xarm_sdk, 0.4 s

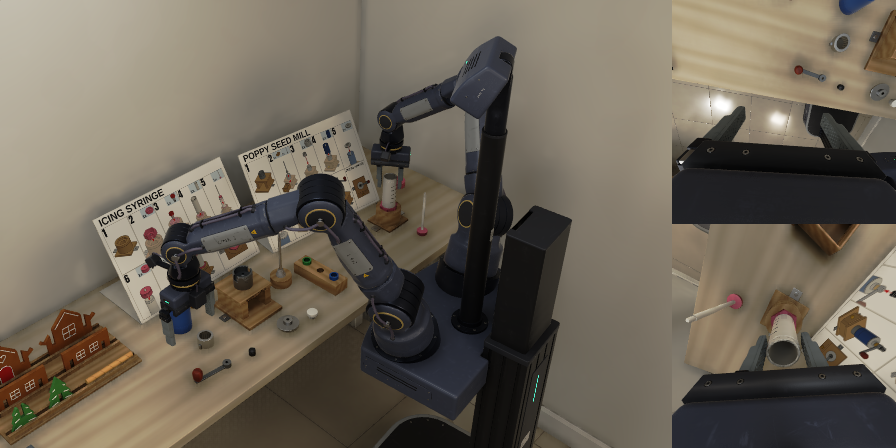R 455 -365 938, -1 0 -100, 88 47 -1, 48. L 400 501 1043, 0 0 -100, 0 -100 0, 110. Base. Camera -675 1398 2322, 49 -64 -59, -80 -60 1
right.set_servo_cartesian([455.4, -365.4, 938.4, -179.7, -0.3, 117.8])
right.set_gripper_position(372)
left.set_servo_cartesian([400.1, 500.5, 1042.5, -180.0, 0.1, 0.0])
left.set_gripper_position(850)
base.move(0.0, 0.0, 0.0)

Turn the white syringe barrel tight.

right.set_servo_cartesian([455.3, -365.8, 938.1, -179.7, -0.3, 118.0])
right.set_gripper_position(63)
left.set_servo_cartesian([400.3, 500.7, 1042.4, -180.0, 0.0, 0.0])
base.move(0.0, 0.1, 0.0)
